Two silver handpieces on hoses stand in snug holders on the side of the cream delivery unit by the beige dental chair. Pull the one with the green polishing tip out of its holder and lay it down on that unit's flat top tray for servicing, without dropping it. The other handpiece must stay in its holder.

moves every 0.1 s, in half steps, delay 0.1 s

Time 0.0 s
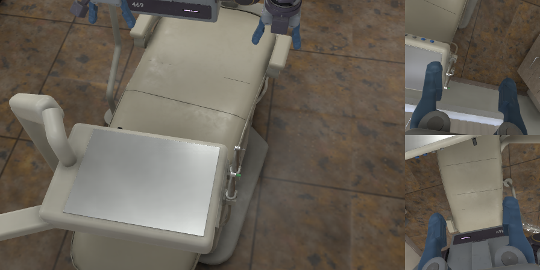C559 R446674427500600500401500517072e418647484 L535677413500600500599500483072e543648470

hold
B502502495
B508507482
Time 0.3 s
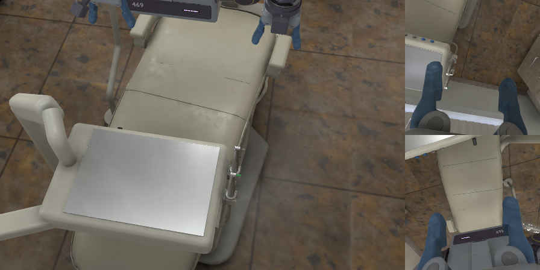C559 R446674427500600500401500517072e418647484 L535677413500600500599500483072e543648470

B517513466
B524519451
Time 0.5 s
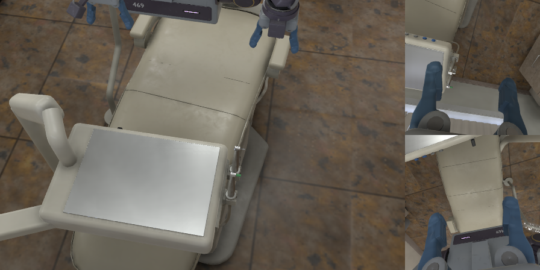C559 R444674426500600500402500520072e418647483 L532677409500600500598500480072e543648467

B529523440
B532525434
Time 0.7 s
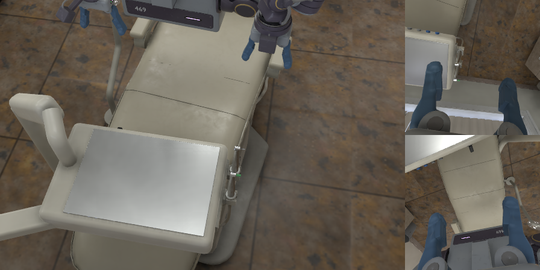C559 R441674421500600500404500528072e419647482 L527677398500600500596500472072e543648456

B533525433
B531524437
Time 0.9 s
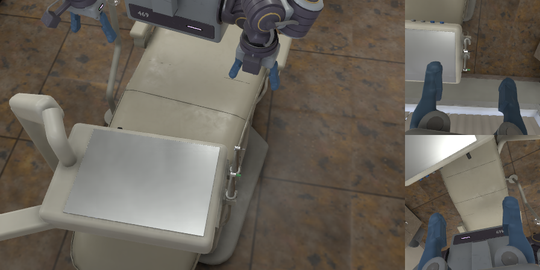C559 R436674417500600500407500538072e420647479 L520677385500600500593500462072e541648442

B526520447
B519515460
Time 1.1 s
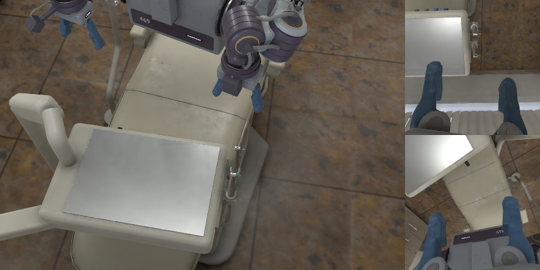C559 R430674413500600500411500546072e421647477 L511677373500600500589500454072e537648428

B511509476
hold
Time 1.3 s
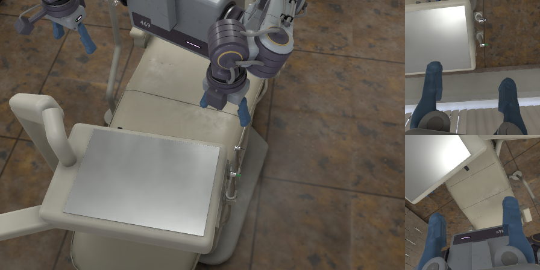C559 R427674411500600500414500551072e422647475 L506677367500600500586500449072e534648418

hold
hold
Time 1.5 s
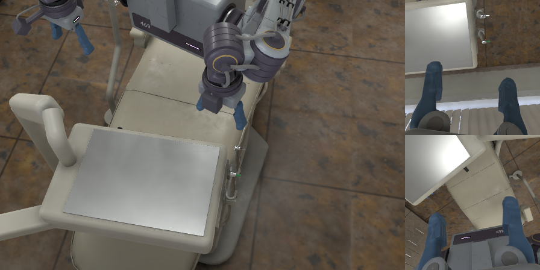C559 R427674411500600500414500552072e422647474 L505677367500600500586500449072e533648416

hold
hold
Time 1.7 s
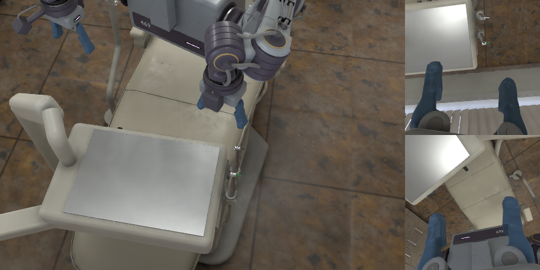C559 R427674411500600500414500551072e422647474 L505677367500600500586500449072e534648416

hold
L510502497512488503500e510504497
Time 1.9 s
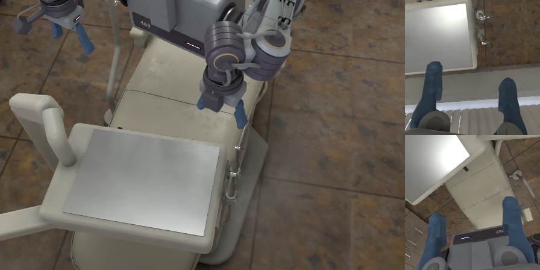C559 R427674411500600500414500551072e422647475 L505677367500600500586500449072e534648417

L521506494521476508500e523510490
L533516489529468510500
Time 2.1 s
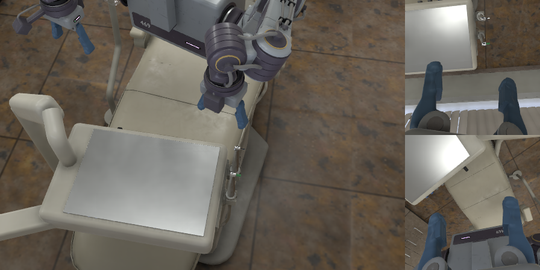C559 R427674411500600500414500551072e422647474 L506677367498600505588504454072e535649416

L539526487533466513500
L541534487533464513500
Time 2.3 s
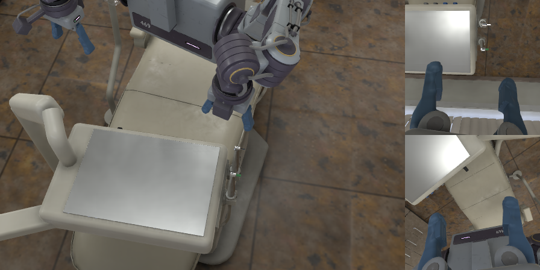C559 R427674411500600500414500551072e422647474 L509678366495599511591509460072e537649415

L539540487535464511500
L537544489533464511500
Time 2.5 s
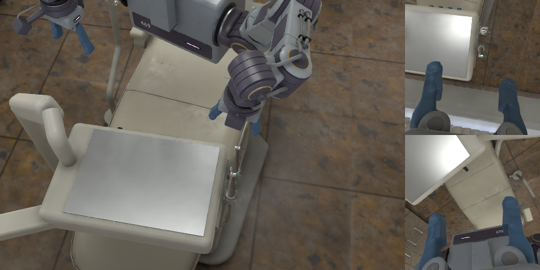C559 R427674411500600500414500551072e422647474 L512681365489597520594516471072e540652413

L535546489535464511500
L533546491533464511500
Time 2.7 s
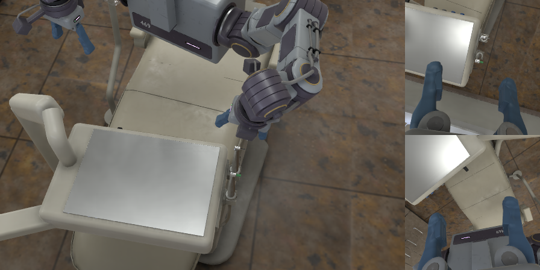C559 R427674411500600500414500551072e422647474 L515685364484594529596522483072e544654410

L531548490533464511500
L527550490533464511500
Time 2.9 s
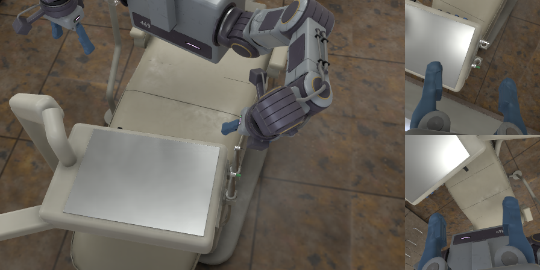C559 R427674411500600500414500551072e422647474 L518689363477591536596526496072e547657408

L525552490533464513500
L525552492535464513500
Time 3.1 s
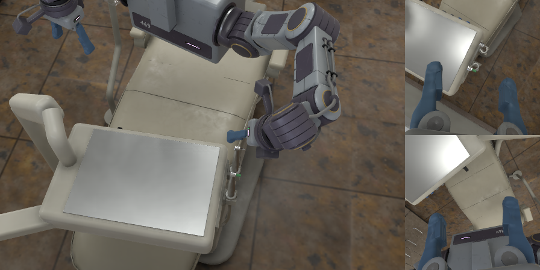C559 R427674411500600500414500551072e422647474 L520693362470586541595529508072e550660407

L523552492535464513500
L521554492533462511500
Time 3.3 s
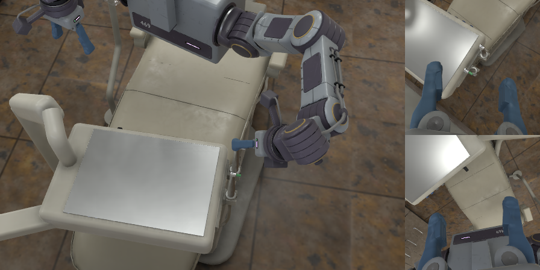C559 R427674411500600500414500551072e422647474 L522697362462580546593532521072e553664405

L519554489533462511500
L517554489533464511500
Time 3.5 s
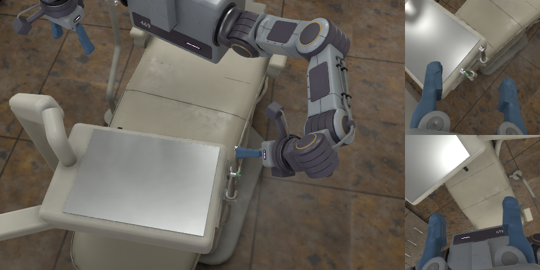C559 R427674411500600500414500551072e422647474 L524702361454574549588532534072e557668404

L515556489533464511500
L513556489533464511500
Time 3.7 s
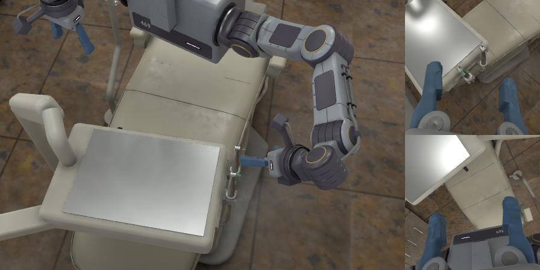C559 R427674411500600500414500551072e422647474 L525706360447567551583531546072e559671403

L511556489533464513500
L509556487533464513500
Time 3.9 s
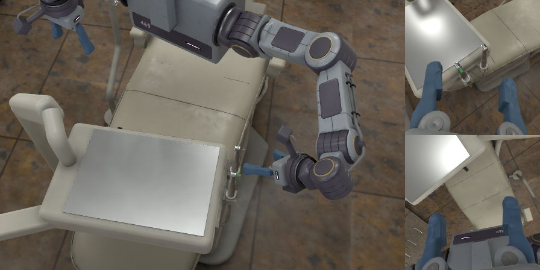C559 R427674411500600500414500551072e422647474 L526711359439561551577529557072e562675402

L507556487533464513500
L503554488535462511500e532562500
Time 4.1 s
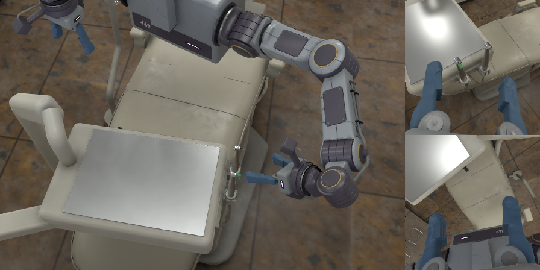C559 R427674411500600500414500551072e422647474 L527716358432553550569526567072e565680402

L501550488535462511500
L499544490535462511500
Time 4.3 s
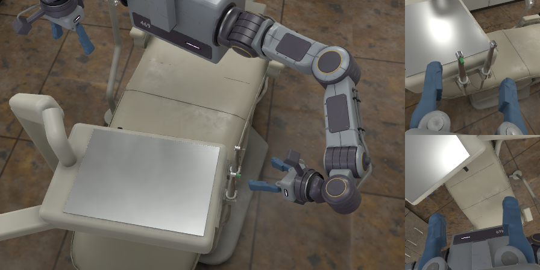C559 R427674411500600500414500551072e422647474 L527720357425546548561520577072e567685402

L499538490531466510500
L499524492521476508500
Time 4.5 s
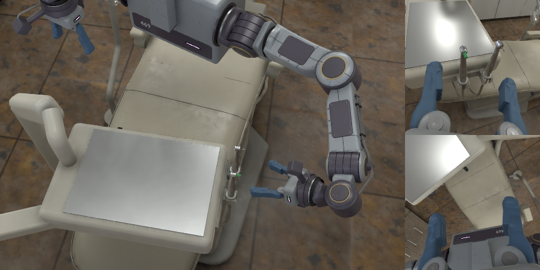C559 R427674411500600500414500551072e422648474 L527724356418538543552514584072e570690402

L498514496512486505500
hold
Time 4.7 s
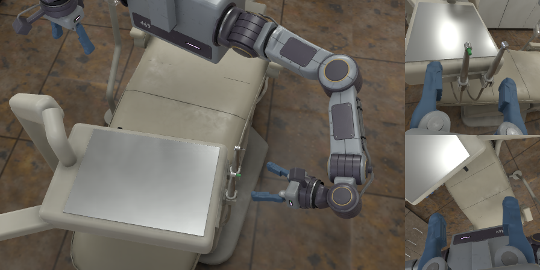C559 R427674411500600500414500551072e422648474 L527726356414533540545510589072e572694403

hold
hold
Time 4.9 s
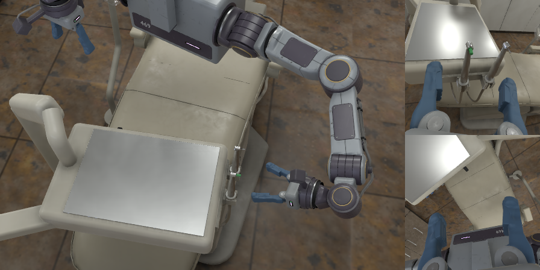C559 R427674411500600500414500551072e422648474 L527726356414533539544509589072e572694404

L490528503506492502486
L475558506514484505471
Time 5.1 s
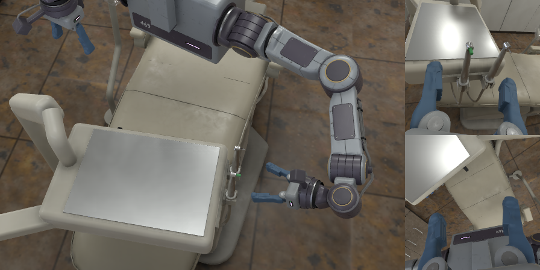C559 R427674411500600500414500551072e422648474 L527726356414533539544509589072e572694404

L459578513520478506500
L449580516520478506500
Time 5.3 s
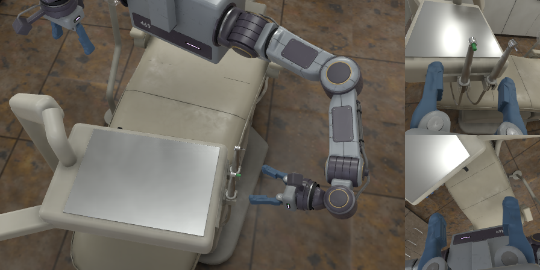C559 R427674411500600500414500551072e422648474 L525731356412530536539506592066e573696404

L444568518514484503500
L446556518
